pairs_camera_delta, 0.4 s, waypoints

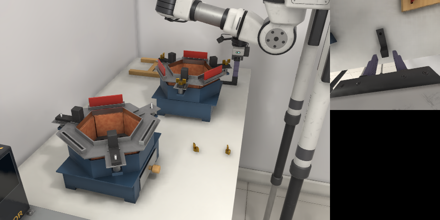R 313 -170 1353, 0 87 50, 26 -48 84, 42. Base. Camera 1369, 0 -87 -50

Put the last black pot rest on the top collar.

position x=-1 y=+29 z=+15 rotation rx=+0.2 ry=+0.2 rz=-0.2 | base forward=+0 left=+0 turn_left=+0.0
